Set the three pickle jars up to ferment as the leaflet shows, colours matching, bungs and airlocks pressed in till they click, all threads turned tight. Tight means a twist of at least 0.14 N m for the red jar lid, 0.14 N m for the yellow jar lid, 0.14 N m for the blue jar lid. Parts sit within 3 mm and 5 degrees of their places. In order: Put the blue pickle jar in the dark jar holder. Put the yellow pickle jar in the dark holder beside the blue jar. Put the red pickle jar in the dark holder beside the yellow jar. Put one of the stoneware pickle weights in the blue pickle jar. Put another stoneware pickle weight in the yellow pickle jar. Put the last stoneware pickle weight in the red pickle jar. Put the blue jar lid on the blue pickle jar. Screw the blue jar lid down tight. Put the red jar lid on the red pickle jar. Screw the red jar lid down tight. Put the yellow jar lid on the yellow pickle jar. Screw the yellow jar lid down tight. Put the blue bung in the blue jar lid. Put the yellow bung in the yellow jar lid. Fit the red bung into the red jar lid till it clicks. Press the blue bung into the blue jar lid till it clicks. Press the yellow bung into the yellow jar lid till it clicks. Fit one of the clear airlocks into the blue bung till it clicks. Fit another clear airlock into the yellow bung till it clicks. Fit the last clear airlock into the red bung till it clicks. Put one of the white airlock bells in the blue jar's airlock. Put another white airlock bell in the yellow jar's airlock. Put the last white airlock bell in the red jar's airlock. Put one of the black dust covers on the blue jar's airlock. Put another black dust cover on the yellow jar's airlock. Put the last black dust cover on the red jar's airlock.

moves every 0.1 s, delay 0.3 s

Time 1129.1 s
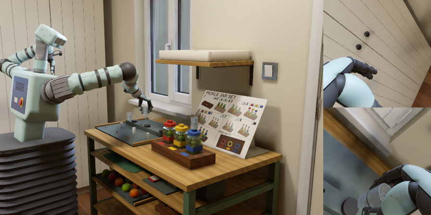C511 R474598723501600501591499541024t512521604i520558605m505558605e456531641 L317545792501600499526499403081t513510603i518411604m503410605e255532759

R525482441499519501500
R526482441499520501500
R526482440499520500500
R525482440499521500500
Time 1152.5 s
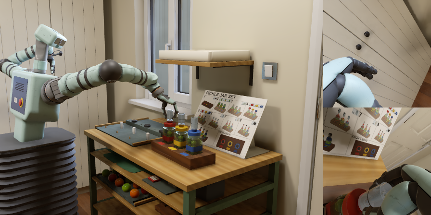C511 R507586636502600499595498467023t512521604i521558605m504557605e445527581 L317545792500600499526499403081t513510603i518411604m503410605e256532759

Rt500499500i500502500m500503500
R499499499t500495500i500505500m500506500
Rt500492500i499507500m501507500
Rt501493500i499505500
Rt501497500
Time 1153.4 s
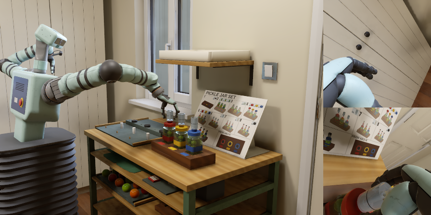C511 R507586635502600499595498467042t513512604i520566606m505567605e445527581 L317545792500600500526499403081t513510603i518411604m503410605e255532759

R499481499t500504500i500497500m501497500
R499471499501500501500t500505500i500498500m500498500
R498465501t501517497i499492499m500492498
R494469509500499500500t500503500i500497500m500497500e500491505
R488480517500498500500t501511498i500493499m500494499e503490510
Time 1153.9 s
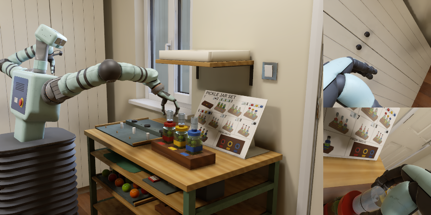C511 R507581636500600500595500468039t513513604i520565606m505565605e445526580 L317545792500600500526499403081t513510603i518411604m503410605e255532759

R481495528499496500500t500494501i500501500m500501501
R476509538499494500500
R472520544500490500500
R470526547501487500500
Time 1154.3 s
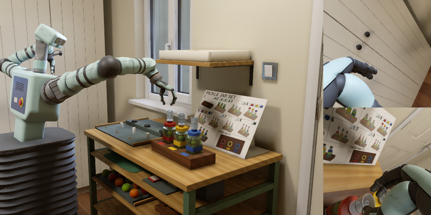C511 R504570641500600500595500470023t513524603i520559605m505560604e444522582 L317544792500600500526500403081t513510603i518411604m503410605e255532759

R470531546501486500500
R471535545500485501500
R473539541501486501500
R476543536501488500500e513512534
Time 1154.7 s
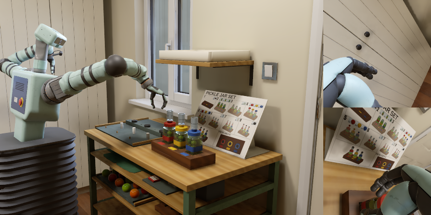C511 R492580662501600500599499486032t513517604i520561605m505562605e449522591 L317545792500600500526499403081t513510603i518411604m503410605e255532759

R482544526501491500500
R489540516501494500500
R494531507
R498521501
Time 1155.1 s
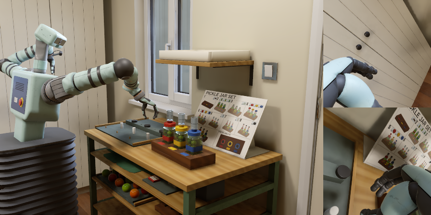C511 R481599679500600499600500505032t513517604i520561605m505562605e456526607 L317545792500600500526499403081t513510603i518411604m503410605e255532759

R499510499
hold
hold
hold
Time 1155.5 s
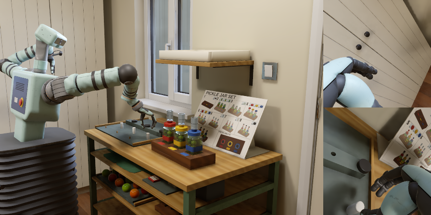C511 R478611683500600500600500509032t513517604i520561605m505562605e459533614 L317545792500600500526499403081t513510603i518411604m503410605e255532759

hold
hold
R501499498
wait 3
R499507499
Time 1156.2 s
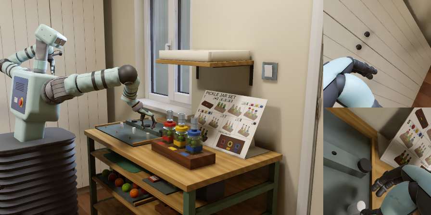C511 R479612682500600500600500509032t513517604i520561605m505562605e459533614 L317545792500600500526499403081t513510603i518411604m503410605e255532759

R499515498
R499516498
R499514499t500503500i500498500m500497500
R499508499t500508500i500493500m500492500
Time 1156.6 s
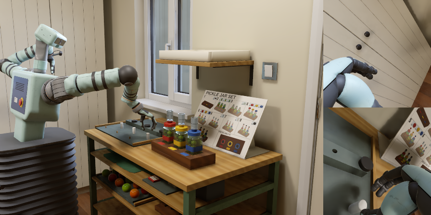C511 R478614682500600500600500509032t513517604i520561605m505562605e459534614 L317545792501600500526499403081t513510603i518411604m503410605e255532759

Rt500512500i500489500m500488500
Rt500509500m500492500
Rt500503499i500499499m500498499
Rt500505498i500499499m500498498
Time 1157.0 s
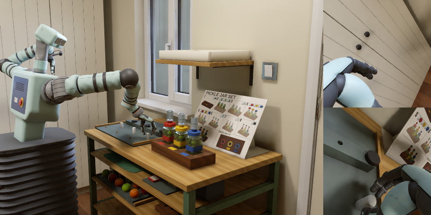C511 R478620682500600500600500509023t513521604i520557605m505557605e460538616 L317545792500600500526499403081t513510603i518411604m503410605e255532759

hold
Rt500505499i500497500
Rm500497500
hold
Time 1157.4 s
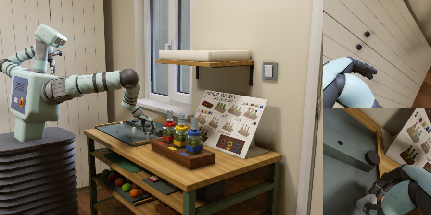C511 R478620682500600500600500509013t513527604i520553605m505552604e460538616 L317545792500600500526499403081t513510603i518411604m503410605e255532759

hold
R500491499i499497499
R500482499
R500472499
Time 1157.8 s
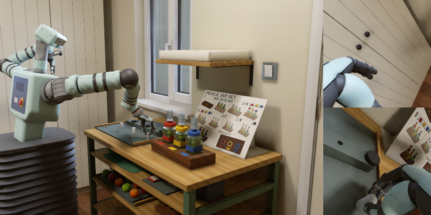C511 R478620682500600500600500509012t513527604i520552605m505551605e460538616 L317545792500600500526499403081t513510603i518411604m503410605e255532759

R500463498500501500500
R501453497500503500500
R502445495500504501500
R504442491500506501500
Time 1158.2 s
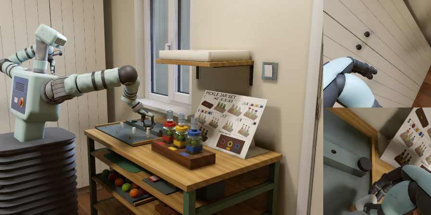C511 R479610682501600500600499509012t513527604i520552605m505551605e459534613 L317545792500600499526499403081t513510603i518411604m503410605e255532759

R508441487499508500500
R512443480499510500500
R516448474500511500500
R521458465500512500500
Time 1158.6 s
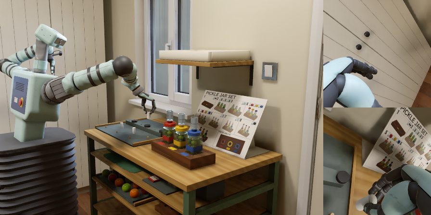C511 R480587679500600501600500501012t513527604i519552605m505551605e455523607 L317545792500600499526499403081t513510603i518411604m503410605e255532759

R526469457499514500500
R530482452499514500500
R532493449499514500500
R533499448499514499500
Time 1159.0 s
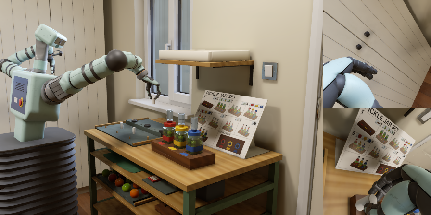C511 R488566666500600501599500484012t513527604i519552605m505551605e449517597 L317545792501600499526499403081t513510603i518411604m503410605e255532759

R533501448500514499500
R533501448500513499500
R533501447499512499500
R532502447499512499500
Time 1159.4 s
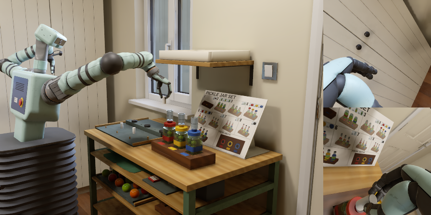C511 R503563644500600501593501463012t513527604i519552605m505551605e446519587 L317545792501600500526499403081t513510603i518411604m503410605e255532759

R532502448499511499500
R532501449499509499500
R530501451499506499500
R526502457499504499500e502500503
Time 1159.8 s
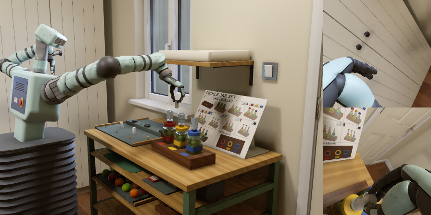C511 R517565621499600501585501447012t513527604i519552605m505551605e443523581 L317545792501600500526499403081t513510603i518411604m503410605e255532759

R521503465499503499500
R514503476
R508505484
R504502492
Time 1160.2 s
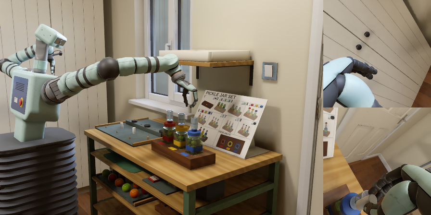C511 R530566601499600501580501440012t513527604i519552605m505551605e444524580 L317544791500600500526500403081t513510603i518411604m503410605e255532759

hold
hold
hold
hold
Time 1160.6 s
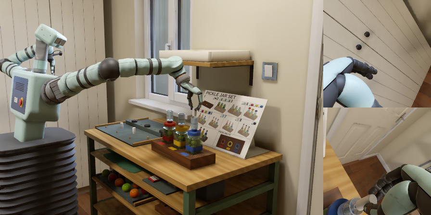C511 R533568596500600500579500439012t513527604i519552605m505551605e445525581 L317545792500600500526499403081t513510603i518411604m503410605e255532759

hold
R498499500
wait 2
R499499501498500499500
R499500502496500498500
R498501501
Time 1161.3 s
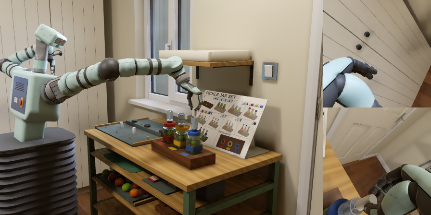C511 R533568596500600500579500439012t513527604i519552605m505551605e445525581 L317545792500600500526499403081t513510603i518411604m503410605e255532759

R498503500
R499504499
R499504499
R499504499
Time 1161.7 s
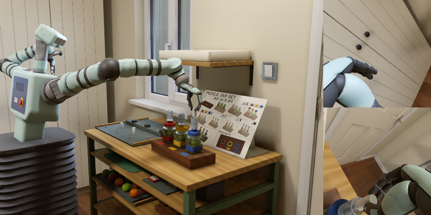C511 R533569596502600496579496439012t513527604i519552605m505551605e445525581 L317545792500600500526499403081t513510603i518411604m503410605e255532759

R499503500
hold
hold
hold
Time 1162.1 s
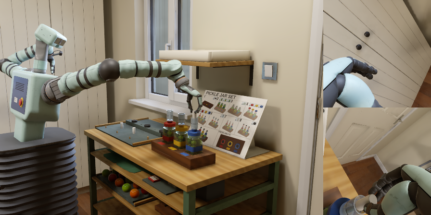C511 R533571596502600496579496439012t513527604i519552605m505551605e445525581 L317545792500600500526499403081t513510603i518411604m503410605e255532759

R499501499
R499503499
R498505500
R498506500
R499504499
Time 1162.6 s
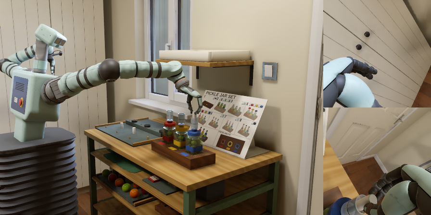C511 R533572596502600496579496439012t513527604i519552605m505551605e445526581 L317545792500600500526499403081t513510603i518411604m503410605e255532759

R499501500t501504499i500498500
R499500500t500501500i500499500m500499500
Rt500499500i500501500m500501500
Rt500499500i500501500m500502500
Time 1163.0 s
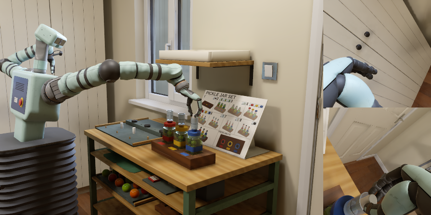C511 R533575596502600496579496439012t513527604i519552605m505551605e445526581 L317545792500600500526499403081t513510603i518411604m503410605e255532759

Rt500498500i500502500m500502500
Rt500498500i500503500m500503500
Rt500498500m500502500
Rm500503500
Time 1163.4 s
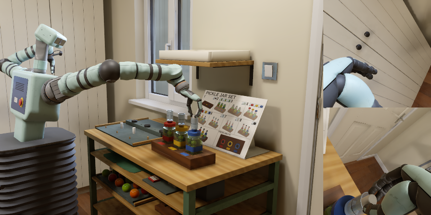C511 R533576596502600496579496439014t513526604i520553605m505552605e445526581 L317545792500600500526499403081t513510603i518411604m503410605e255532759

Rt500498500
hold
Ri500501500
hold
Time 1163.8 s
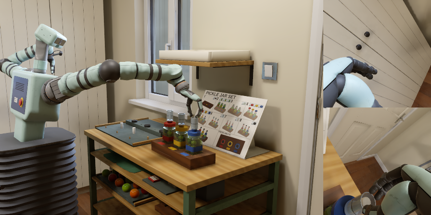C511 R533576596502600496579496439019t513524604i520556605m505555605e445526581 L317545792500600500526499403081t513510603i518411604m503410605e255532759

hold
R498490500502500501500t500495500i500505500m500505500
R497481501504500502500
R494474507503499501500
R488471516501498500500m500502500
R480477529500496500500
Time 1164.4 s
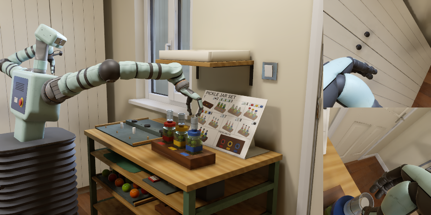C511 R533573596500600498579499439026t513520604i520559605m505559605e445526581 L317545792500600500526499403081t513510603i518411604m503410605e255532759

R473487540500495500500
R468497547500492500500
R465505551500490501500
R465511552500488501500
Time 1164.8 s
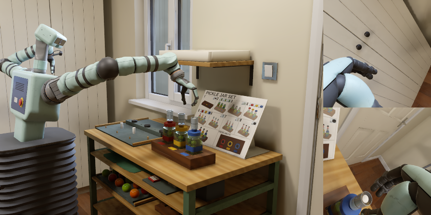C511 R526563606500600500582500443031t513518604i520561605m505562605e443524580 L317545792500600500526500403081t513510603i518411604m503410605e255532759

R465513552500486501500
R465513551500484501500e505494511
R465513551501483501500
R464513551501483501500
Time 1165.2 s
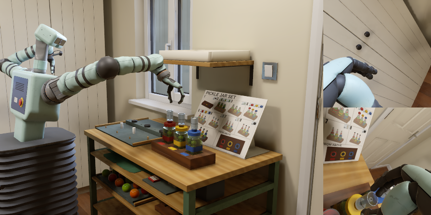C511 R512566629501600499590499457031t513518604i520561605m505562605e443523580 L317545792500600500526499403081t513510603i518411604m503410605e255532759

R464514551501483501500
R465514552501482501500
R465514552500482501500
R465514552501482501500e511495534
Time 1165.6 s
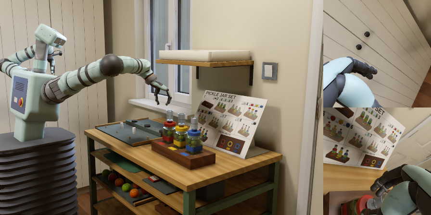C511 R497573652501600499598499481031t513518604i520561605m505562605e446521585 L317545792500600500526499403081t513510603i518411604m503410605e255532759

R464514551501482501500
R464513551501483500500
R465514551501485501500
R466518550501486501500
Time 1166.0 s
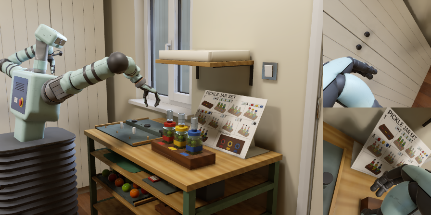C511 R482579675501600499600499508031t513518604i520561605m505562605e451519598 L317545792500600500526499403081t513510603i518411604m503410605e255532759

R467524548501487500500
R470532543501490500500
R474538536501492501500
R482541524501494501500
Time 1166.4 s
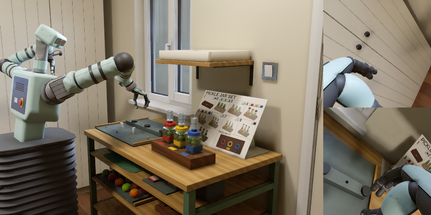C511 R467587698501600499595499530031t513518604i520561605m505562605e455520617 L317545792500600500526499403081t513510603i518411604m503410605e255532759

R490539513
R495530505
R497521501501499500500
R499510499
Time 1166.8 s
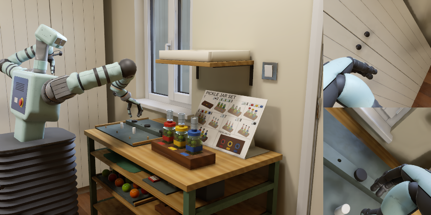C511 R458604712500600499592500540031t513518604i520561605m505562605e456528636 L317545792500600499526499403081t513510603i518411604m503410605e255532759

R500502499
hold
hold
hold
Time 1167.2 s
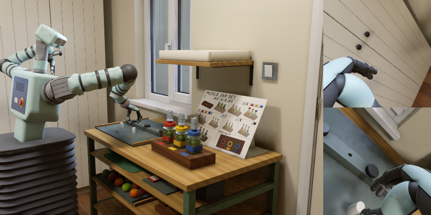C511 R457611713500600500591500541031t513518604i520561605m505562605e457534640 L317545792501600499526499403081t513510603i518411604m503410605e255532759

hold
R500499498
R500499497
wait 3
R500507498
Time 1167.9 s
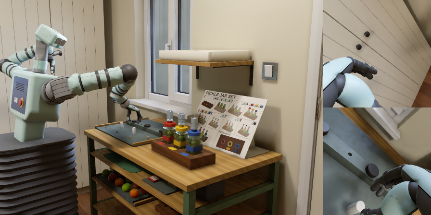C511 R457612713500600500591500541031t513518604i520561605m505562605e457534640 L317545792501600499526499403081t513510603i518411604m503410605e255532759

R499515498
R499516499
R500514498t500502500i500497500m500497500
R500508498t500508500i500492500m500491500
Rt500511500i500488500m500488500
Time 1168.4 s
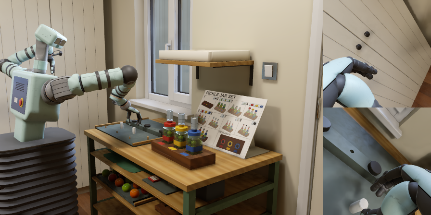C511 R457615713500600500591500541031t513518604i520561605m505562605e457536641 L317545792501600499526499403081t513510603i518411604m503410605e255532759

Rt500508500i500492500m500495500
Rt500503499i500498499m500498499
Rt501505499i499498499m500498499
hold
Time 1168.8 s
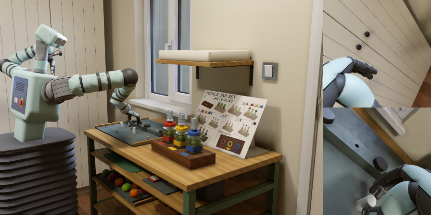C511 R457620713500600500591500541018t513524604i520554605m505554606e458539641 L317545792501600499526499403081t513510603i518411604m503410605e255532759

Rt501505499i500496499m500497499
Ri500496499m500497499
Rt500505499
Ri499496499
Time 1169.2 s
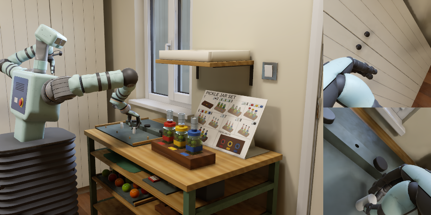C511 R457620713500600500591500541013t513527604i520553605m505552605e458539641 L317545792501600499526499403081t513510603i518411604m503410605e255532759

R500497499
R500491499
R500483499
R501472497
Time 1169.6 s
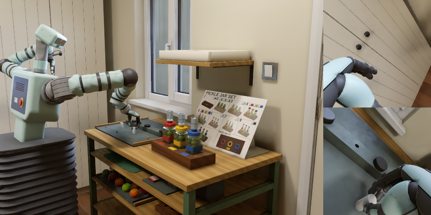C511 R457620713500600500591500541012t513527604i520552605m505551605e458539641 L317545792501600499526499403081t513510603i518411604m503410605e255532759

R503463494500501500500
R508456486500504500500
R514452477500507500500
R521455467500509501500
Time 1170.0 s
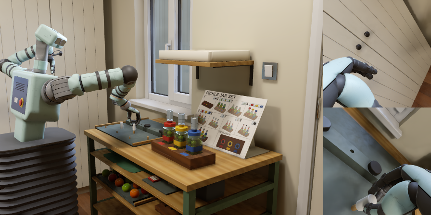C511 R457613712500600500591500541012t512527604i520552605m505551605e457534639 L317545792500600499526499403081t513510603i518411604m503410605e255532759

R526462459499511501500
R529469454499514500500
R531475452499516500500
R532478451499518500500
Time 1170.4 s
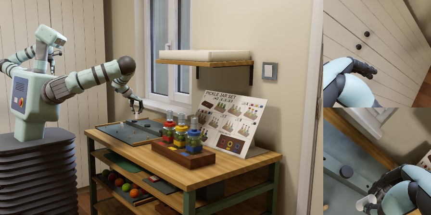C511 R463593703500600501595500532012t512527604i520552605m505551605e456523626 L317545792501600499526499403081t513510603i518411604m503410605e255532759

R532479450499519500500
R532479450499519500500
R532480450499519499500
R533480450499520499500
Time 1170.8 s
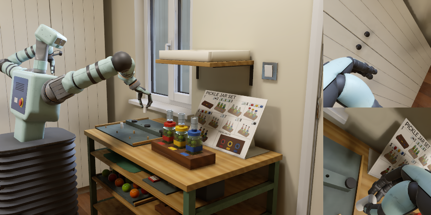C511 R476581683500600500600500509012t512527604i520552605m505551605e453518607 L317545792501600499526499403081t513510603i518411604m503410605e255532759

R533480450499520500500
R532480450499518500500
R532480451499517499500
R532480450499516499500
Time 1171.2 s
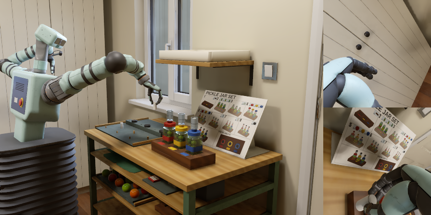C511 R491573661500600501598500480012t512527604i520552605m505551605e448518593 L317545792501600499526499403081t513510603i518411604m503410605e255532759

R532482450499514499500
R531486451499511499500
R529492454499509499500
R524502462499506499500
